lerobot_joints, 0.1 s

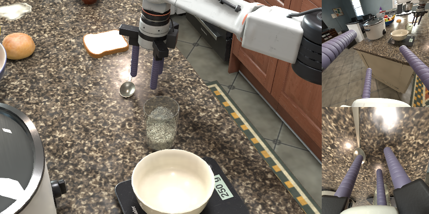R joints 94 26 -82 45 118 -101 25, 576 -772 41, 10 0 -100, -90 -43 -9, 60. L joints 101 61 75 127 0 12 86, 609 32 229, 57 -81 -12, -82 -57 0, 116. Torso joints 733. Camera 902 76 735, -29 -69 -66, -92 38 1
{"right_j1.pos": 93.6, "right_j2.pos": 26.2, "right_j3.pos": -81.8, "right_j4.pos": 45.1, "right_j5.pos": 118.0, "right_j6.pos": -101.3, "right_j7.pos": 25.0, "right_grip.pos": 52, "left_j1.pos": 100.7, "left_j2.pos": 61.0, "left_j3.pos": 75.2, "left_j4.pos": 127.0, "left_j5.pos": -0.5, "left_j6.pos": 11.7, "left_j7.pos": 86.0, "left_grip.pos": 100, "t1.pos": 733.2}

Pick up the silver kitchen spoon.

{"right_j1.pos": 89.7, "right_j2.pos": 25.6, "right_j3.pos": -86.5, "right_j4.pos": 40.4, "right_j5.pos": 116.7, "right_j6.pos": -99.2, "right_j7.pos": 41.5, "right_grip.pos": 52, "left_j1.pos": 99.0, "left_j2.pos": 61.1, "left_j3.pos": 76.1, "left_j4.pos": 127.0, "left_j5.pos": -1.5, "left_j6.pos": 11.8, "left_j7.pos": 85.9, "left_grip.pos": 100, "t1.pos": 739.7}
